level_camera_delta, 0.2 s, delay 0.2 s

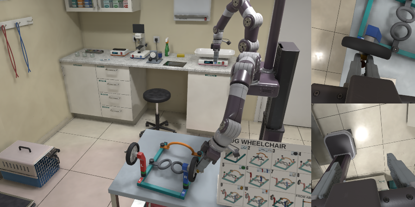R 461 563 1919, 0 100 0, 30 0 95, 94. L 174 708 830, -42 90 12, 27 0 96, 13. Base. Camera 898, -1 44 90, 100 2 0

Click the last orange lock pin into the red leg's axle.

R500500500500500500500 L502490499500500500511 B500500500
